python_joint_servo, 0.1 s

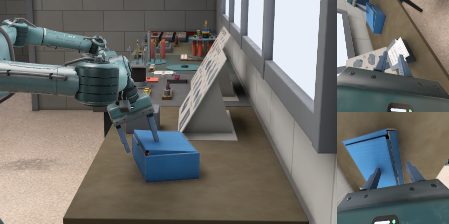R joints 87 24 -93 104 -110 82 -11, 476 -41 882, 30 3 -95, -95 -4 -30, 70. L joints 101 78 -114 69 -26 77 -6, 474 440 944, 26 -78 -57, -17 55 -82, 30. Torso joints 341. Base. Camera 253 -1442 1305, 20 95 -23, 98 -21 0
right.servo_j([1.522, 0.421, -1.626, 1.807, -1.925, 1.431, -0.192])
right.gripper.move(0.070)
left.servo_j([1.761, 1.357, -1.998, 1.196, -0.457, 1.336, -0.111])
left.gripper.move(0.030)
torso.move(0.341)
base.move(0.000, 0.000, 0.000)

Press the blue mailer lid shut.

right.servo_j([1.506, 0.409, -1.630, 1.764, -1.878, 1.433, -0.227])
left.servo_j([1.758, 1.351, -1.998, 1.185, -0.451, 1.347, -0.115])
torso.move(0.339)
